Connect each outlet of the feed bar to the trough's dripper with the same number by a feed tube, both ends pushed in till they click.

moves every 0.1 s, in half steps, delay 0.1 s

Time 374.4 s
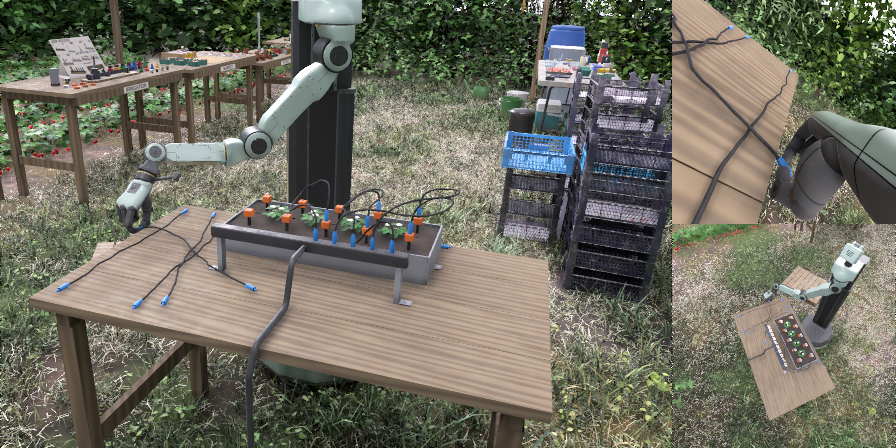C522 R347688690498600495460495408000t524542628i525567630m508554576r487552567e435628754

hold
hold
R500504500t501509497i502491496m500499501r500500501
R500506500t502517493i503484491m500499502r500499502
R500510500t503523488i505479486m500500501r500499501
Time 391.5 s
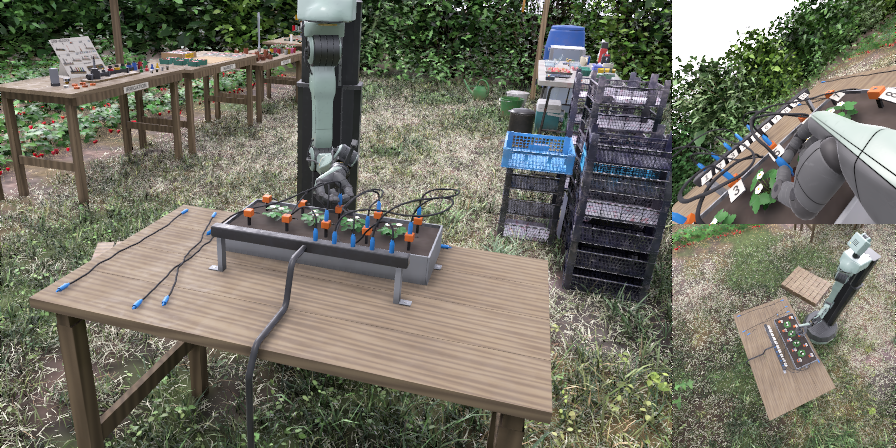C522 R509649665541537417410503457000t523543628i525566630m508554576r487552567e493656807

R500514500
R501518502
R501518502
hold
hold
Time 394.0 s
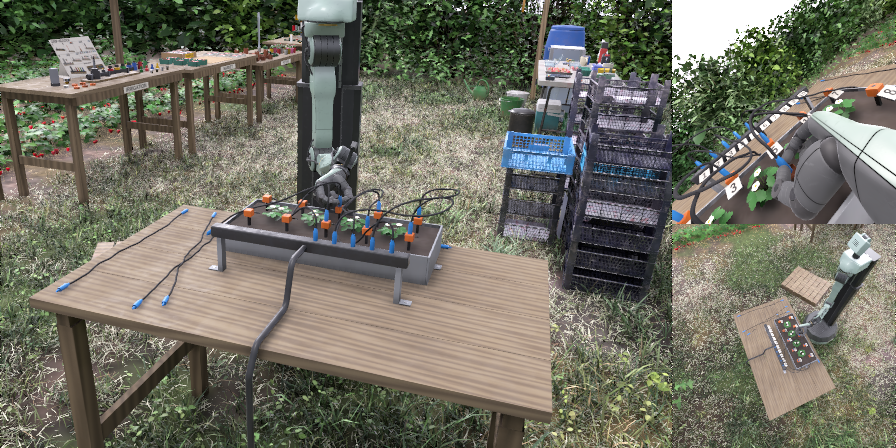C522 R509651666542537417410504457000t523543628i525566631m508554576r487552567e492656808

R497504499
R499510496
R498514494
R496514499
R494514502
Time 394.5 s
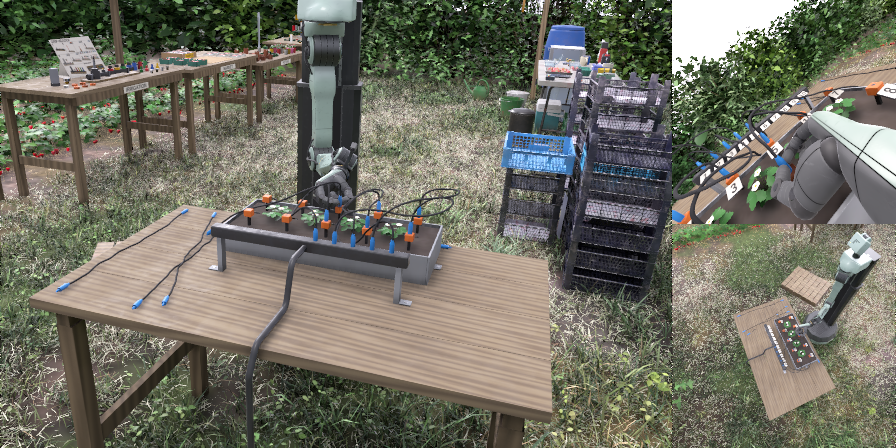C522 R509651666542536417410503457000t524543628i525566631m508554576r487552567e492656808

R494512502
R496510499
R496506499
R497500499t502519490i504482489
R497498497t500507497i501493497
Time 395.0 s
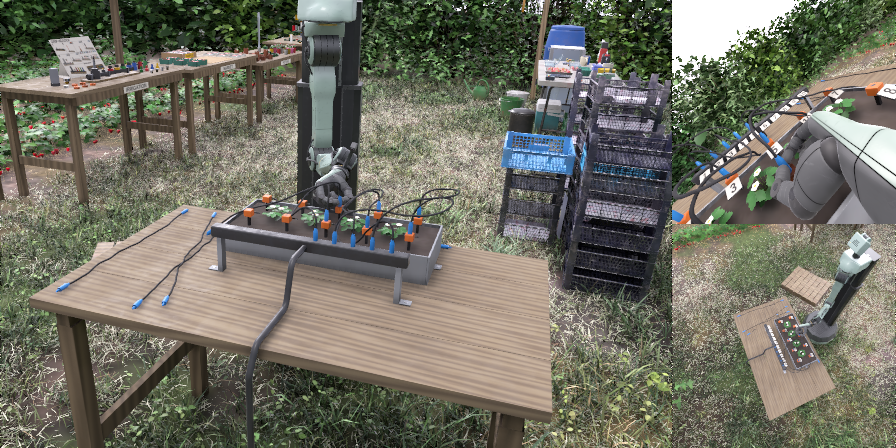C522 R509651666542537417410503457000t524543628i525566631m508554576r487552567e492656808

R497496497t501500500i501500500
Rt501500500i500501500
R497498499t501500499
R498498501t501500499i500501499
R497498503t501498499i500503499
R492496513t500494500i499508500m500499504r500498504
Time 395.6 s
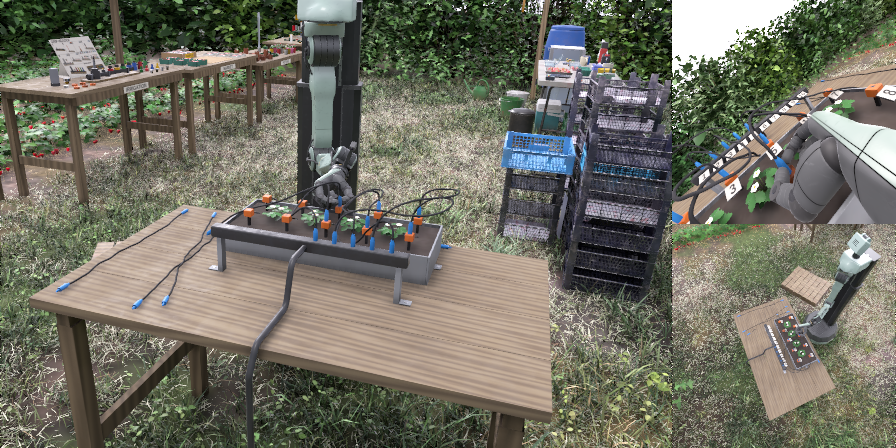C522 R509651666541537417410503457002t524539628i525568631m508554576r487552567e492656809

R487492524t499498500i499504500m500499506r500498506
R484488533t498497501i499504500m500500507r500498507
R482482538i500503500m500500507r500499506
R482474538i500503500m499499506r500499506
R482470534t500501500m499499505
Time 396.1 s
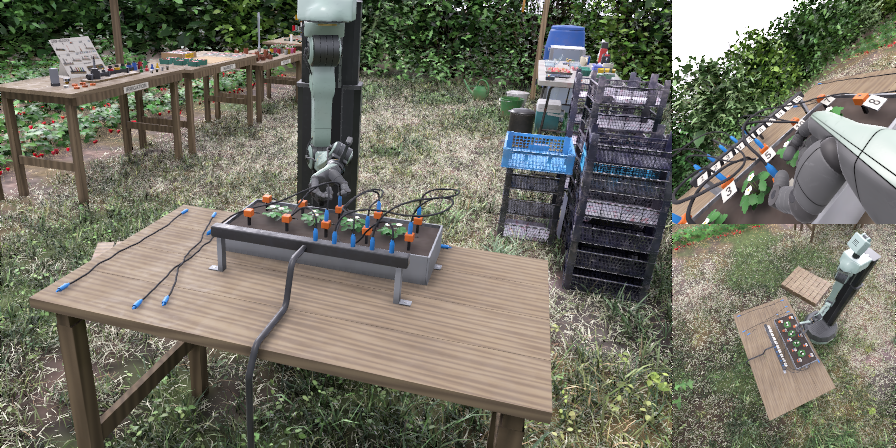C522 R505648673541537417410503457010t523535628i524575631m508553584r487549575e491656815

R490480519t500501500
R498494505r500500501
hold
hold
hold
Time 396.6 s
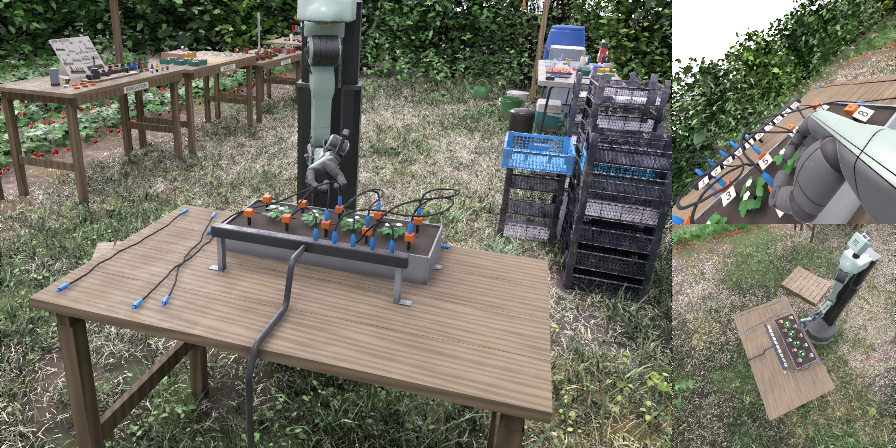C522 R503644678541537417410503457010t523536629i524577631m508552589r487549579e490656819

hold
R482482504504498499500
R463466511506496498500
R441470519510494499500
R425482522513494502500
R419490524513494502500
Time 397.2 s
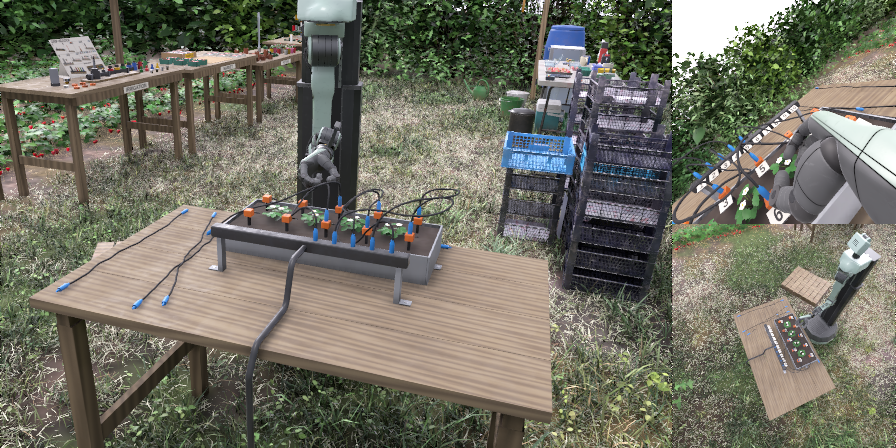C522 R495639680544540420411506454010t523536629i524577631m508552589r487549579e491656819

R419500524511494502500
R418502525511494502500
R417504529512494504500
R418508533510496505500
R417510536510496505500
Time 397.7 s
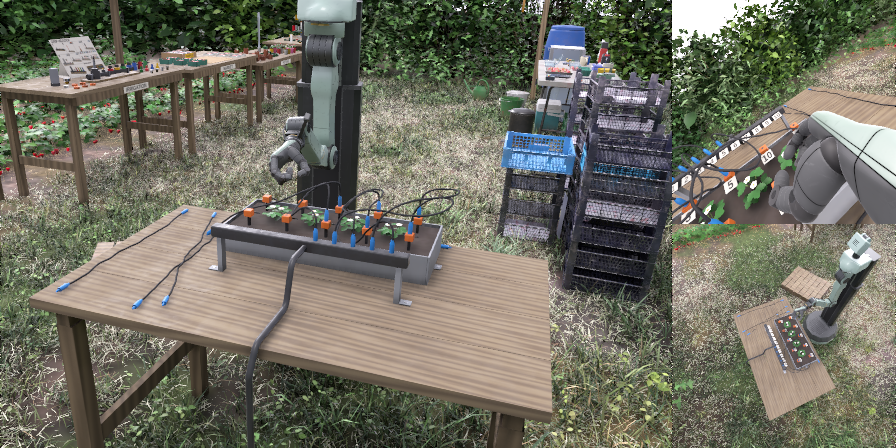C522 R472639688548550428414510449010t523536629i524577631m508552589r487549579e494656815

R415510543511496507500
R415510549512496509500
R416512557512496509500
R417512565512496509500
R419514571512496511500
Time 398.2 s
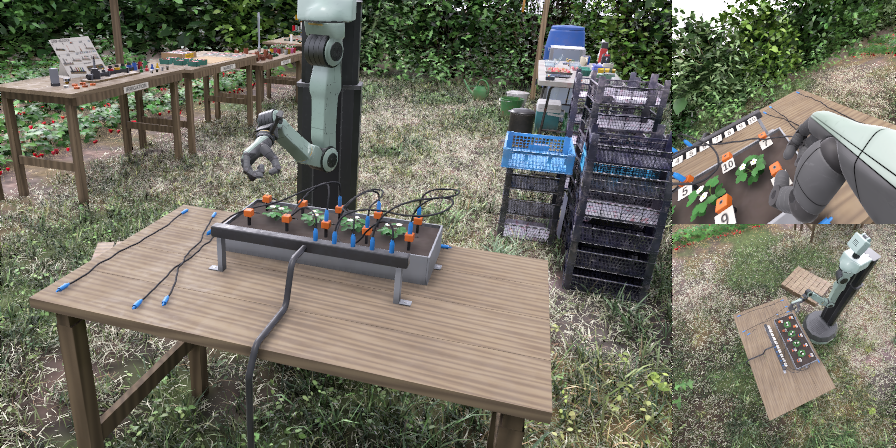C522 R448642701548560436416510447010t523536629i524577631m508552589r487549579e493656810

R420514579513496512500
R420514585513496512500
R420516592512496515500
R424518597514496516500
R425518599514496516500
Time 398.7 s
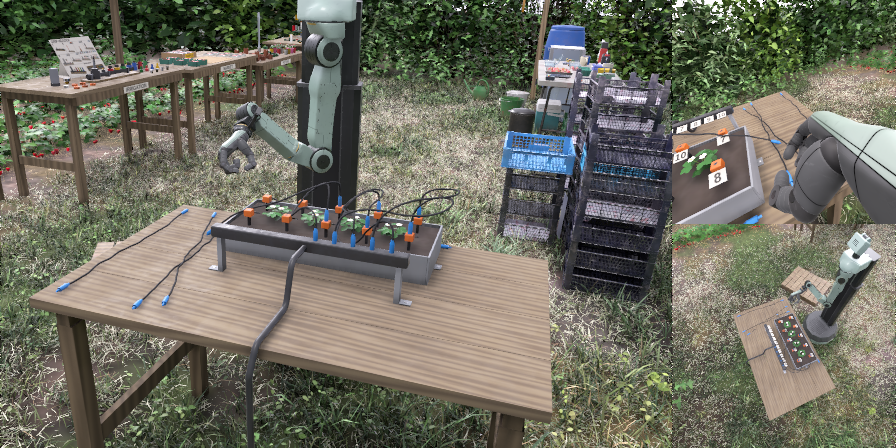C522 R426646724543571444417505444010t523536629i524577631m508552589r487549579e488656807

R426520598515496518500
R426524596516498520500
R424526592517498519500
R423530589517496519500
R422536585518494521500
